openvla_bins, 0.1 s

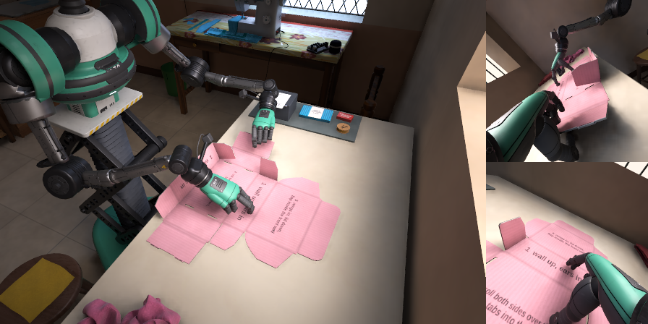R -29 121 888, 15 58 80, 90 25 -35, 96, tips 14 -10 122, 24 104 125, 7 103 125, -10 40 66, -21 39 59. L 49 -56 1087, -9 93 35, 22 -33 92, 29, tips 16 -17 107, 16 -78 108, 6 -44 74, -10 -40 66, -21 -39 59. Base. Camera 697, 0 -75 -66

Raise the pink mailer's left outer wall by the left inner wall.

128 128 128 128 128 128 252 129 128 128 128 128 128 128 128 128 128 128 128 128 128 128 126 126 123 134 129 127 66 128 128 128 128 128 128 128 128 128 128 128 128 128 128 128 128 128 128
